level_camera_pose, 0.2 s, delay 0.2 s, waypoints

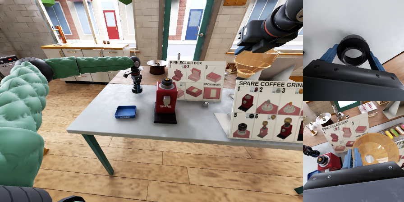R 334 78 416, 15 60 78, 98 0 -19, 7. L -122 423 745, 0 100 0, -43 0 90, 87. Camera 479, 0 60 80, 100 0 0
R584520354515560578598500481007 L469606436500600500457500590087

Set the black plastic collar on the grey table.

R584520354515560579598500481000 L469613436500600500463500593077
